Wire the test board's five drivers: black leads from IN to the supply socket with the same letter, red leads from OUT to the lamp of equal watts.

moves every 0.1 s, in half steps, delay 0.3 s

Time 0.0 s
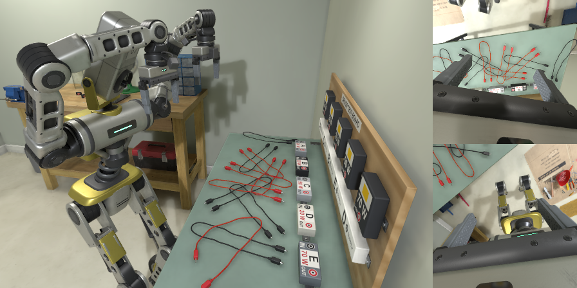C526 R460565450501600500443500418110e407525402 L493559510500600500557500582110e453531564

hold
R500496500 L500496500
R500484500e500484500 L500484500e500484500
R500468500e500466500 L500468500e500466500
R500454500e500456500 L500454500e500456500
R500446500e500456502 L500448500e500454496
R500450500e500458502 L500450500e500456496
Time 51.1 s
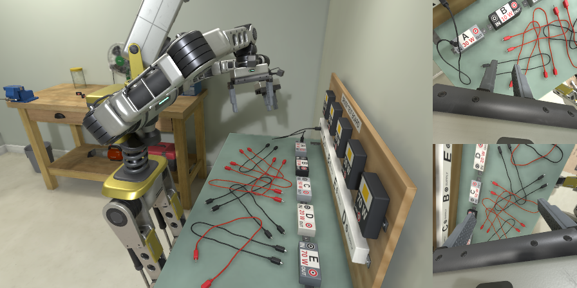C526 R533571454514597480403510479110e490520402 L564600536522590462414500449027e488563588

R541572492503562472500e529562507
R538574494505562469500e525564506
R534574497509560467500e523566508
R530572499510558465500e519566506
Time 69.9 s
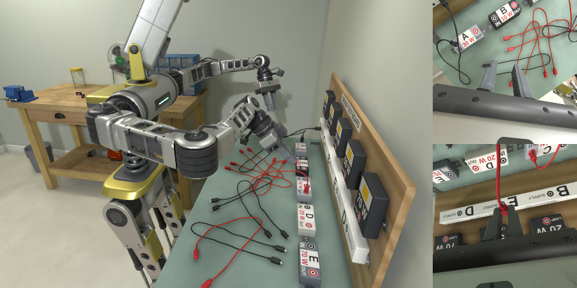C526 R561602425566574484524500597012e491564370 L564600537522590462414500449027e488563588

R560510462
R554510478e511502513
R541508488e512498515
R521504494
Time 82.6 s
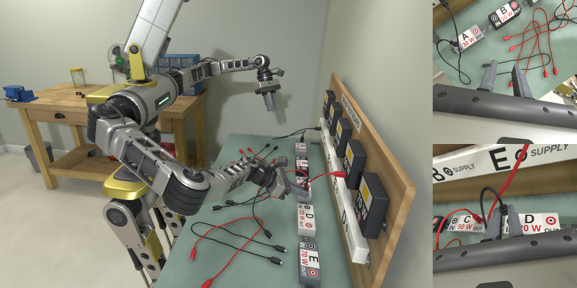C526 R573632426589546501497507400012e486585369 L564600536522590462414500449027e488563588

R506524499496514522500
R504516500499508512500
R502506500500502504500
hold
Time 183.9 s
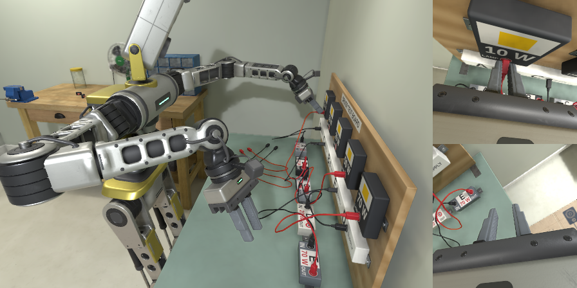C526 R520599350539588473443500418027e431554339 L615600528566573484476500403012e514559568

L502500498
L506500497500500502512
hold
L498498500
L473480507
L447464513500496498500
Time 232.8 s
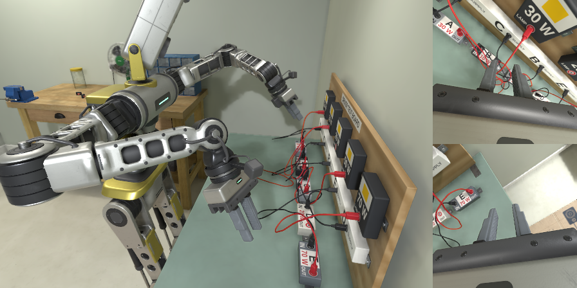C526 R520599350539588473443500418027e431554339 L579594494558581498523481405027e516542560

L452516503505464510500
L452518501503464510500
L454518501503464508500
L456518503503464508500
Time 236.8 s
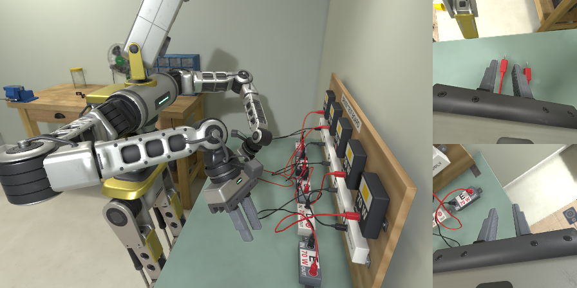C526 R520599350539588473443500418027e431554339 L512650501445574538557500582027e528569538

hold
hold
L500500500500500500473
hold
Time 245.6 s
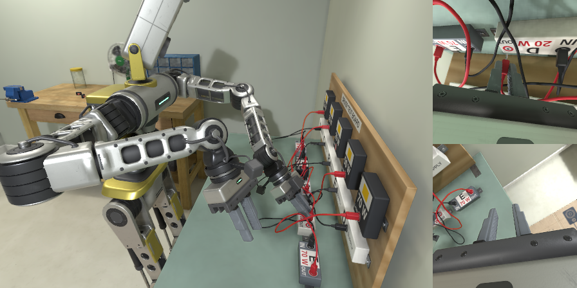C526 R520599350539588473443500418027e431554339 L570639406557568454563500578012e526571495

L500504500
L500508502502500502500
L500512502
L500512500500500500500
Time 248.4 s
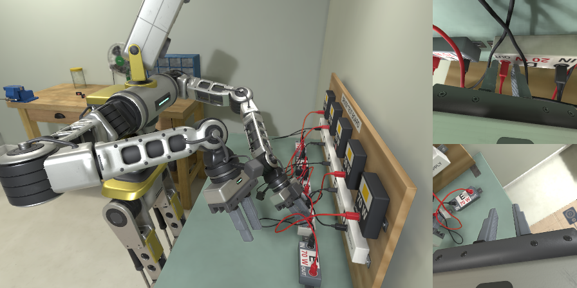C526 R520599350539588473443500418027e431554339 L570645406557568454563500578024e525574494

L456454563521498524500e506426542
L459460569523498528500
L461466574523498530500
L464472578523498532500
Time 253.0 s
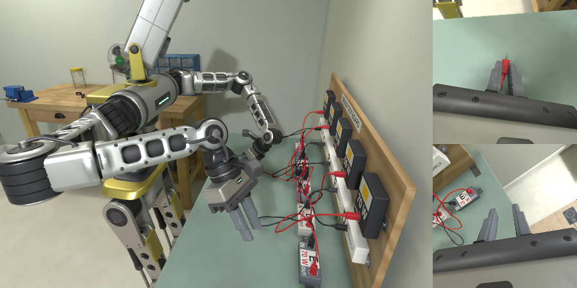C526 R520599350539588473443500418027e431554339 L526649509447574540561500580012e528568540

L513450487500538500500
L514452482500538500500
L518452480502538500500
L518454480502538502500
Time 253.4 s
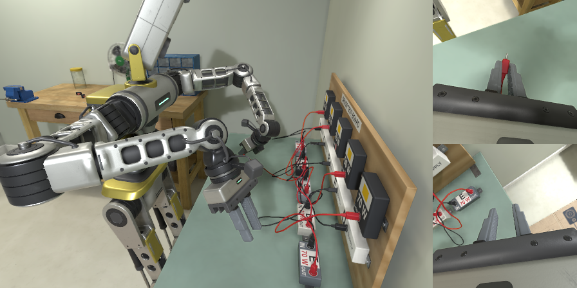C526 R520599350539588473443500418027e431554339 L528637507459575553579500561012e529560537

L520456478500538500500
L522456476500538500500e499468470
L523458473500538500500e497464470
L523460473500536500500
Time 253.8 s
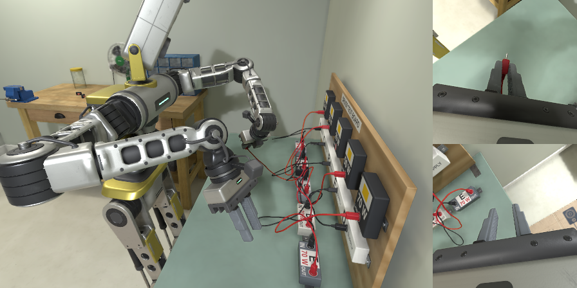C526 R520599350539588473443500418027e431554339 L532626502479574564595500532012e529553530

L523462471500536500500
L525462471500538500500e491460469
L527464469500538500500e487452469
L527464467500538500500
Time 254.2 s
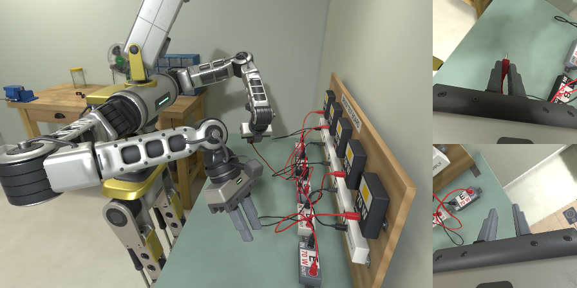C526 R520599350539588473443500418027e431554339 L536618497495574567600500508012e529547525

L527466467500538500500
L529468467500538500500
L531470467500538500500
L531472465500538498500
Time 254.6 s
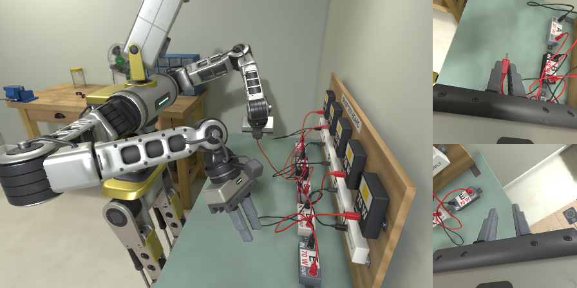C526 R520599350539588473443500418027e431554339 L543609489517574565597500475012e526538518

L530474463500538498500
L530476463500538500500
L532478461500538500500e491482491
L534482460500538500500
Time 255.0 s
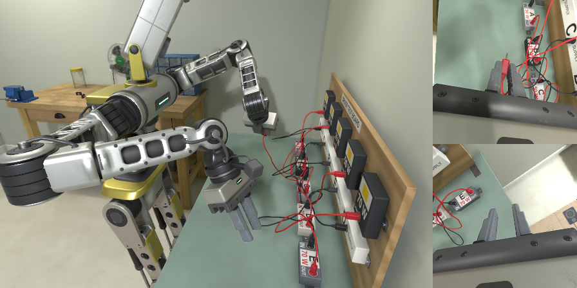C526 R520599350539588473443500418027e431554339 L549603481535574558586500448012e525535516

L534484460500536500500
L534488458500538500500
L534492456500538500500
L536496458500538498500
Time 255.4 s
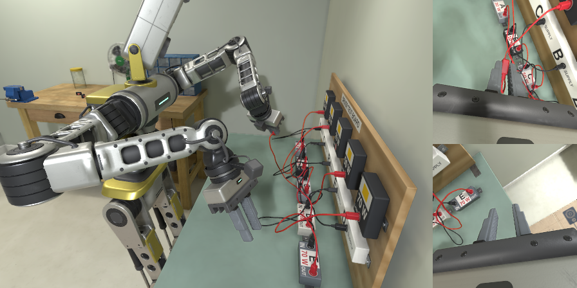C526 R520599350539588473443500418027e431554339 L556599473548574547570500428012e523532514

L536500458500538498500
L536500460498538500500
L538500462498538500500
L540502464500538500500
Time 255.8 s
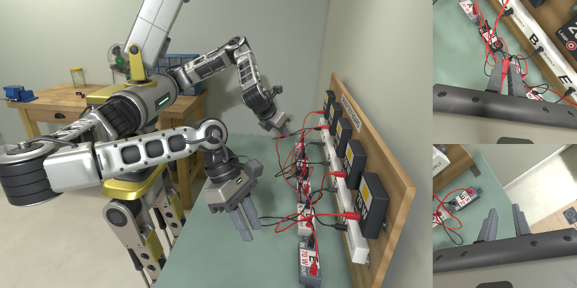C526 R520599350539588473443500418027e431554339 L564597464560573532546500411012e523532514

L541504466500538500500
L543504467500538500500
L545504469500538498500
L547506473498538500500
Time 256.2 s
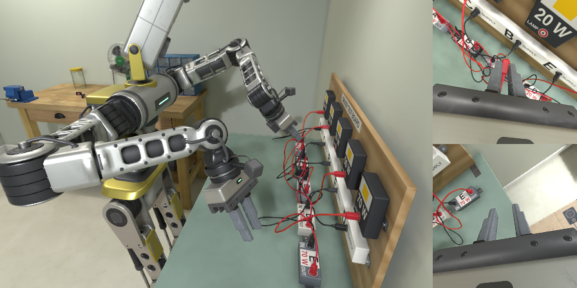C526 R520599350539588473443500418027e431554339 L572598455567573513519501402012e524534515

L548506477498536500500
L544506481500530498500
L539508486500524498500
L523504492500514500500
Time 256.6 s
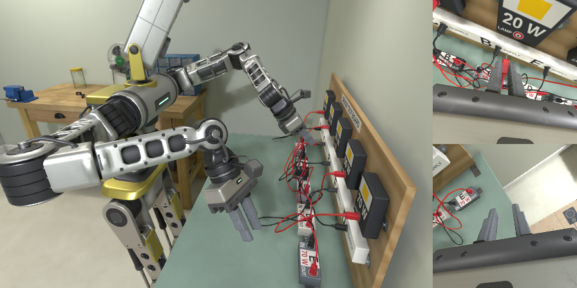C526 R520599350539588473443500418027e431554339 L582599449567574494491500400012e526538519

hold
L500498500
hold
hold
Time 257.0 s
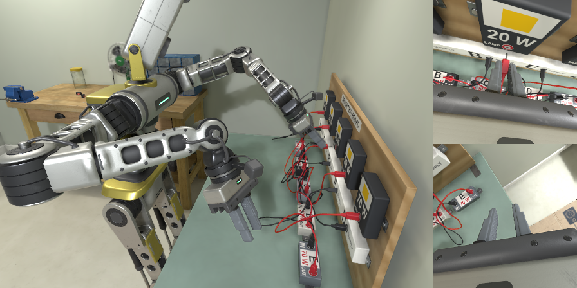C526 R520599350539588473443500418027e431554339 L589600446566573484476500403012e527542521

L506502499
L512502499
L512502499
L510500499
L510500497
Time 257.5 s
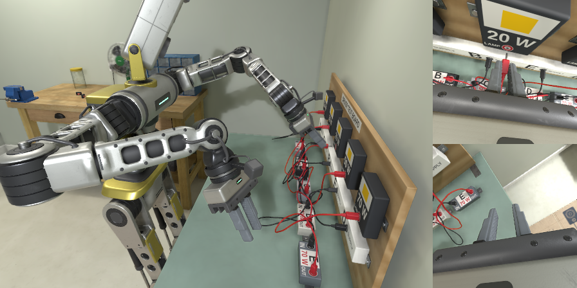C526 R520599350539588473443500418027e431554339 L590600447566573484476500403012e527542520

L512500497
L520500496
L527500493
L529500493
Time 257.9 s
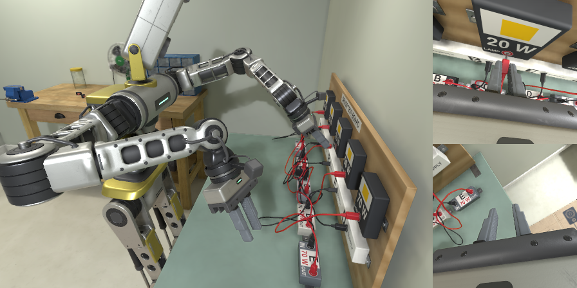C526 R520599350539588473443500418027e431554339 L592600446566573484476500403012e528543519

L525500493498500498500
L528500495
L526500495
L512500499
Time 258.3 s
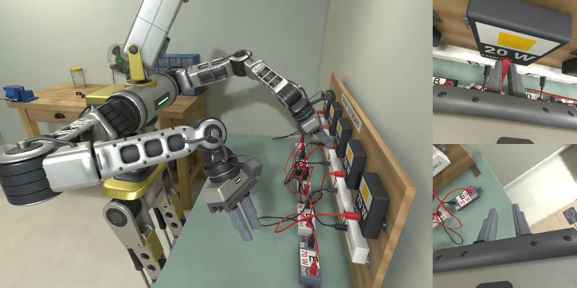C526 R519599350539588473443500418027e431554339 L595600445565575485476501403012e528545517

L500500500e497488508
L496500500
hold
L498500500
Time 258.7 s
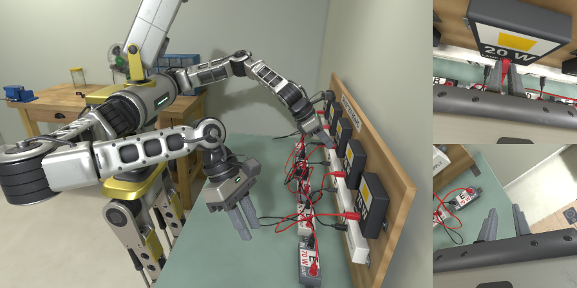C526 R519599350539588473443500418027e431554339 L595600445565574484476500403012e528545517

hold
L498500500500500500504
L502500500
L506500497500500500512
hold
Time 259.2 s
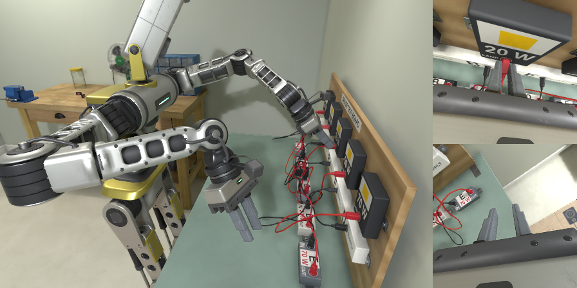C526 R520599350539588473443500418027e431554339 L595600445566573483476500403012e528543518

L500496500
L475476507
L453450513
L447426513
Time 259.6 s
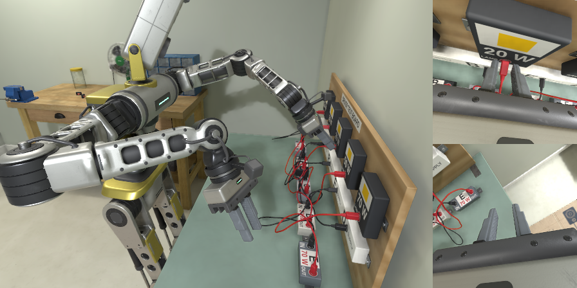C526 R520599350539588473443500418027e431554339 L596600445566573483476500403024e528544517

L451414511500500500514
L461416510e478450520
L471424507500500502512
L479440506
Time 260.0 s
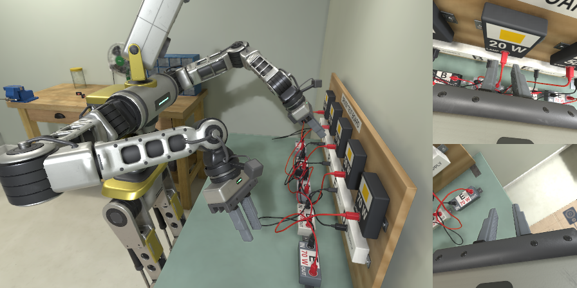C526 R520599350539588473443500418027e431554339 L586588447567573483476500403029e526537523

L482458504
L488478503
hold
hold
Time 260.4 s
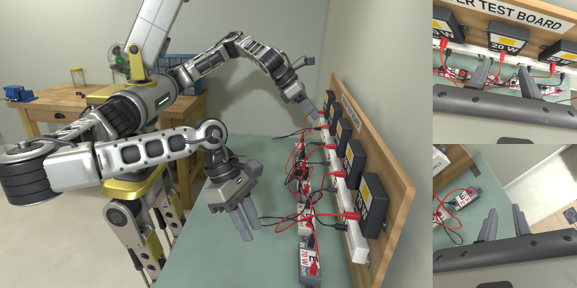C526 R520599350539588473443500418027e431554339 L580573449566573483476499403050e521528527

hold
hold
hold
hold
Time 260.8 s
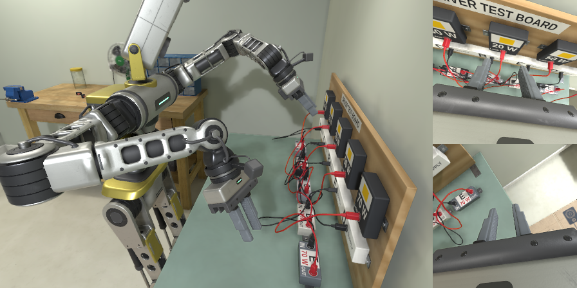C526 R520599350539588473443500418027e431554339 L579571449566573483476500403050e521527527

hold
hold
hold
hold
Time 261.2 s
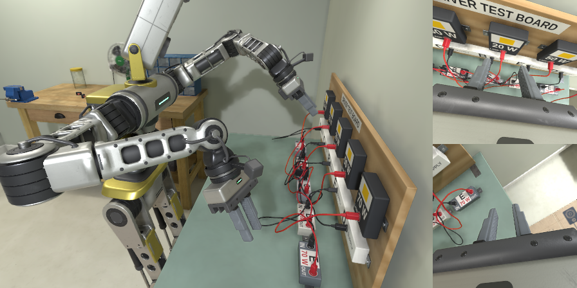C526 R520599350539588473443500418027e431554339 L579571449566573483476500403050e521527527

hold
hold
hold
hold
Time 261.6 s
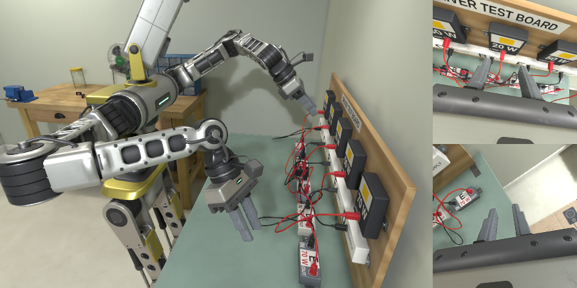C526 R520599350539588473443500418027e431554339 L579571449566573483476500403050e521527527

done
